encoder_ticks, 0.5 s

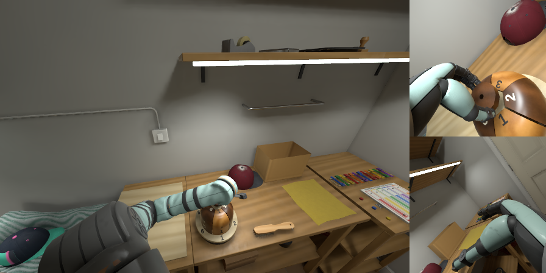R joints -33 25 9 127 120 -29 11, 320 -274 1075, 49 87 -2, 87 -49 6, 81, tips 13 -10 103, 18 89 104, 3 90 105. L joints 13 40 -20 124 71 -154 149, 380 325 992, 0 0 -100, -53 -85 0, 45, tips 12 -10 105, 17 -68 105, 3 -67 105. Torso joints 380. Base. Head 46 28. Camera 64 66 1539, 60 64 -48, 72 -69 -1
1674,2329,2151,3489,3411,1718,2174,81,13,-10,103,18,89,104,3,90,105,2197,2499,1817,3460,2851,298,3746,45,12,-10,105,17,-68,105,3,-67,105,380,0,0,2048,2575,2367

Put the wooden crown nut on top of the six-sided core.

1674,2329,2151,3489,3411,1718,2174,81,13,-10,103,18,89,104,3,90,105,2194,2511,1801,3451,2817,348,3730,30,14,-30,102,17,-54,103,4,-60,103,380,0,0,2048,2575,2366
